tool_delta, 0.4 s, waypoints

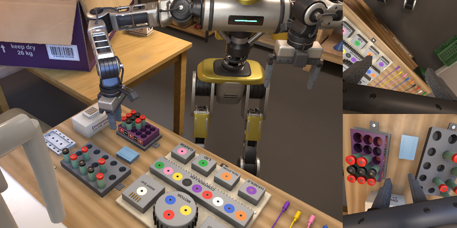R -183 677 820, 1 100 0, -26 0 -96, 34. L 334 474 750, 0 100 0, 100 0 -7, 110. Base. Camera 797, 0 62 79, 100 -1 0

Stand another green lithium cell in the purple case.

R442594515499499537500 L500500500 B500500500
